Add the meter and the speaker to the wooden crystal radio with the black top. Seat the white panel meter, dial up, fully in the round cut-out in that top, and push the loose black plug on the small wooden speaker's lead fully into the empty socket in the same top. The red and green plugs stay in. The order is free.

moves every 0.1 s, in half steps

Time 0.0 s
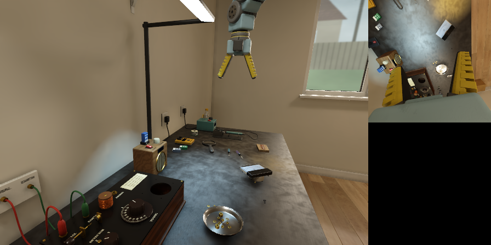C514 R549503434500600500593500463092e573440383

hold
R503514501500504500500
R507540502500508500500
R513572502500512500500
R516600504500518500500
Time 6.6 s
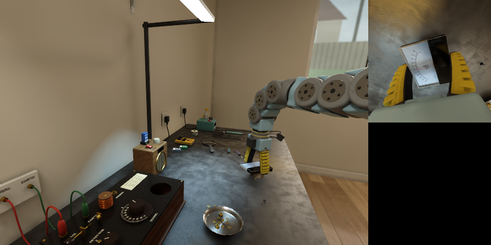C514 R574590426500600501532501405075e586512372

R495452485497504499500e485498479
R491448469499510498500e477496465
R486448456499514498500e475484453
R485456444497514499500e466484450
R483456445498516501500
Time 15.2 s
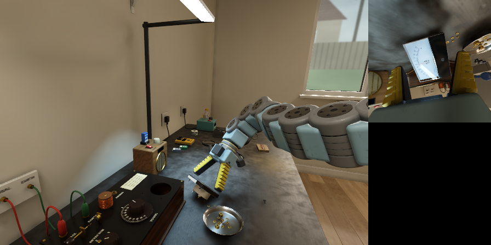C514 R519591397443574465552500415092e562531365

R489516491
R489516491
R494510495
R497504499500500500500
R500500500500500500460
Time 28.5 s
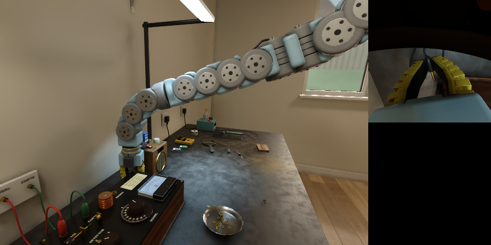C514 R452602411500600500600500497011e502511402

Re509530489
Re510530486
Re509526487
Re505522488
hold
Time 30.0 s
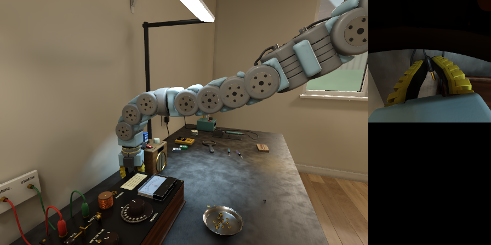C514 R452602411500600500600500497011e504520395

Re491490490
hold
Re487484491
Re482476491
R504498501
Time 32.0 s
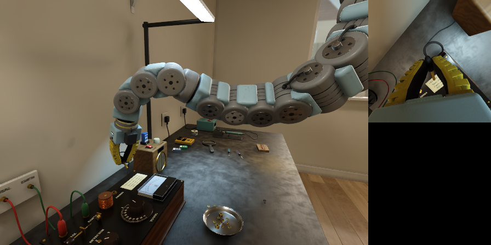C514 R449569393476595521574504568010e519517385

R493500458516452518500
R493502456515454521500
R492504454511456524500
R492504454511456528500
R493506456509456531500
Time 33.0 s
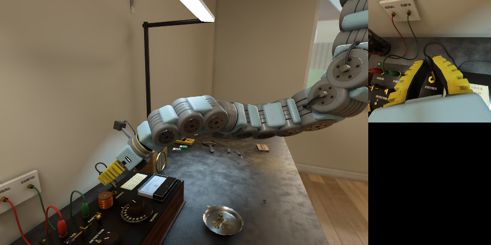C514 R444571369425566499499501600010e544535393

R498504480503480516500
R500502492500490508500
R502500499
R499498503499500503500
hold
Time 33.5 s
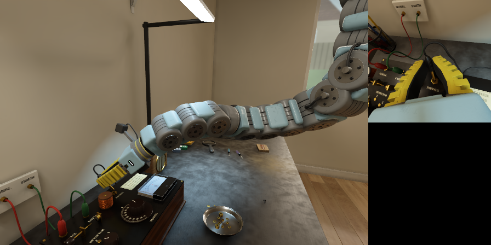C514 R444571367421562494493500600010e547536394

hold
R501504497
R504508499
R502510499
R500508500
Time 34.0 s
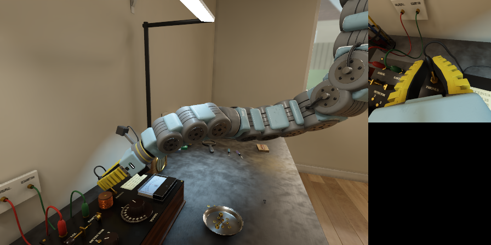C514 R444573367421561494493500600010e548537394

R504502499499500498500
R508498500499500496500
R513496500501500496500
R517496501500500494500
R520496502500500492500
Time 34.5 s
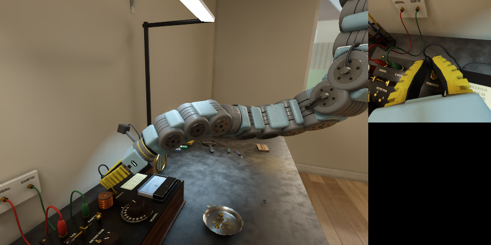C514 R447572367424564494493500600010e548536395

R520498502500500492500
R517498501501500491500
R517498501501498491500
R515498502500498494500
R513498502500500494500
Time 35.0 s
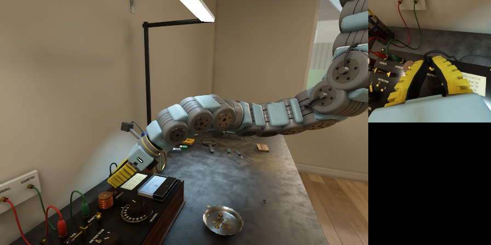C514 R452571367428570494492500600010e549534397

hold
hold
R500500500
hold
R500502500
R500506500
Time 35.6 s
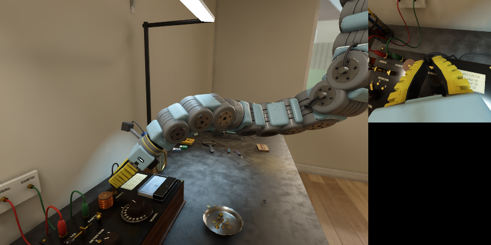C514 R452572367429570494492500600010e549534397

R498510501
R499512503
R500512500e501500502
R502514499
R502514499
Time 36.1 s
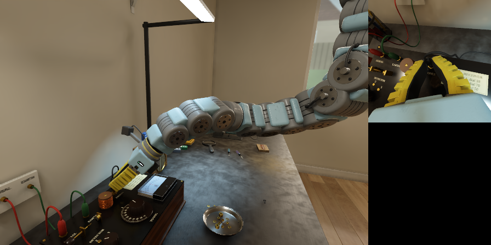C514 R452574368429570494492500600010e549535397

R502514499
R502516499
R502520499
R502522499
R502520499
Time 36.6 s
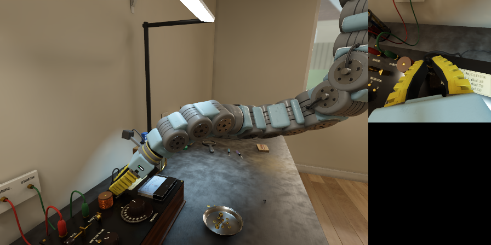C514 R452577368429570494492500600010e550536396

R502518499
R503516501
R503514501
R503506501
R503498501
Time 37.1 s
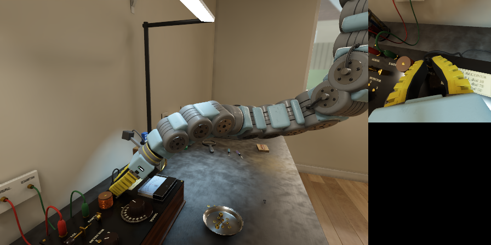C514 R452577368429570494492500600010e550537396

R502498499
R500498500
hold
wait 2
R500500500500500500516
hold
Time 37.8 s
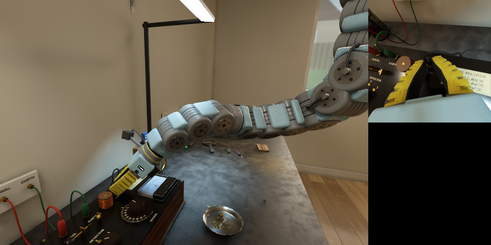C514 R452577368429570494492500600015e550536396

R509492501
R520480502
R532466503
R539454505499500498540
R537436503500500500540e516464526
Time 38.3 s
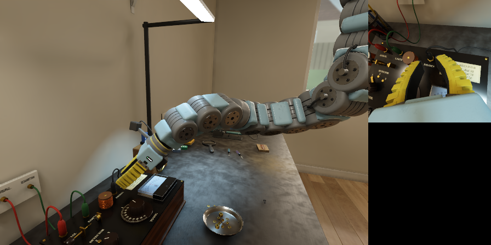C514 R459569368429570494492500600036e554533400

R528424504500500500528e508456525
R524414503
R522416504
R511448503
hold
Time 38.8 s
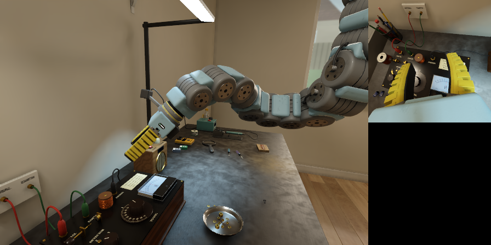C514 R465549369429570495492500600065e555523405

R500502500
hold
hold
hold
hold
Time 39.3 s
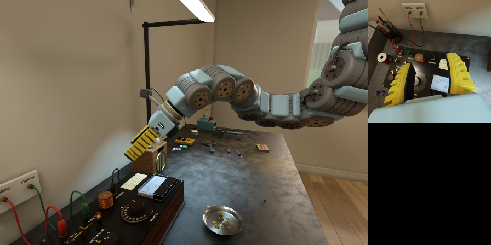C514 R465549369429570494492500600065e555523405

hold
hold
hold
hold
hold
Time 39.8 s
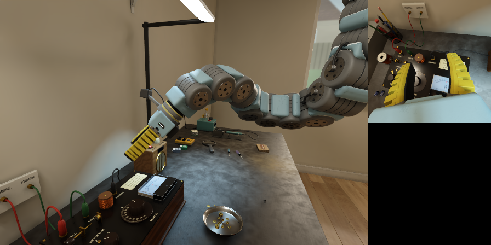C514 R465549369429570494492500600065e555523405

done
